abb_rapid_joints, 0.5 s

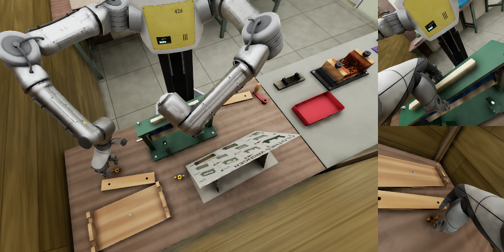R joints 94 65 -118 94 -123 50 -77, 654 -374 884, 1 0 -100, 83 -55 0, 21, tips 14 25 134, 17 77 136, 6 47 80, -11 43 72. L joints 102 30 -102 75 -33 84 65, 511 -42 1052, 0 1 -100, 97 25 1, 58, tips 12 -11 133, 25 -85 135, 7 -85 134, -11 -85 131. Torso joints 727. Base. Camera 896 -8 1687, -44 2 -90, 15 99 -5
T_ROB_R: MoveAbsJ [93.6,64.8,-118.4,94.4,-122.8,50.3,-76.9], vmax, fine, tool0;
T_ROB_R: g_MoveTo 21.0;
T_ROB_R: Set_thumb [14.3,24.6,134.4];
T_ROB_R: Set_index [16.7,76.9,136.0];
T_ROB_R: Set_middle [6.5,46.6,80.0];
T_ROB_R: Set_ring [-10.8,43.4,71.5];
T_ROB_L: MoveAbsJ [101.9,29.5,-102.0,74.7,-32.6,83.6,64.5], vmax, fine, tool0;
T_ROB_L: g_MoveTo 57.8;
T_ROB_L: Set_thumb [12.1,-11.0,133.3];
T_ROB_L: Set_index [24.6,-84.8,135.0];
T_ROB_L: Set_middle [7.1,-85.2,134.3];
T_ROB_L: Set_ring [-10.8,-85.3,131.0];
Set_torso [727.2];
Set_base [0.0,0.0,0.0];

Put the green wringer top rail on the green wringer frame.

T_ROB_R: MoveAbsJ [93.8,64.9,-118.4,94.6,-122.8,50.4,-76.9], vmax, fine, tool0;
T_ROB_R: g_MoveTo 20.9;
T_ROB_R: Set_thumb [14.7,24.6,134.5];
T_ROB_R: Set_index [16.6,76.8,136.0];
T_ROB_R: Set_middle [6.4,46.8,80.3];
T_ROB_R: Set_ring [-10.8,43.4,72.2];
T_ROB_L: MoveAbsJ [101.5,29.5,-102.2,75.1,-33.0,83.0,64.6], vmax, fine, tool0;
T_ROB_L: g_MoveTo 69.2;
T_ROB_L: Set_thumb [11.1,-5.7,133.6];
T_ROB_L: Set_index [24.7,-92.4,136.0];
T_ROB_L: Set_middle [7.1,-94.1,135.5];
T_ROB_L: Set_ring [-10.8,-93.4,131.0];
Set_base [-0.1,-0.3,0.0];
